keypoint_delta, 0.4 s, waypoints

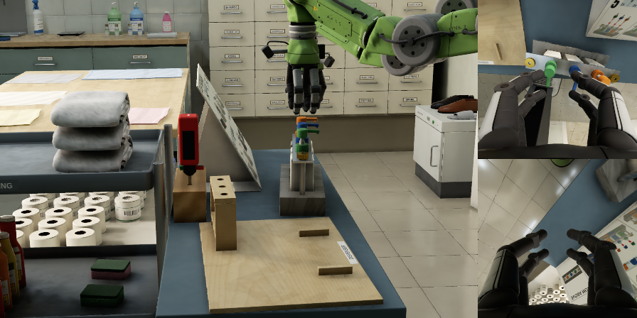R 180 350 1898, 0 100 0, -70 0 -72, 30, tips 19 -23 146, 18 23 147, -18 23 147, -18 -23 147. L 138 287 1549, 1 100 1, -10 -1 100, 40, tips 18 28 147, 18 -28 146, -18 -27 146, -18 28 147. Base. Camera 519, 0 26 97, 100 1 0

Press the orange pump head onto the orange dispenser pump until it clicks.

R500500500503500504497500498t500500500i500500500m500500500r500500500 L469494362486501499513500496i500500500m500500500r500500500 B500500500
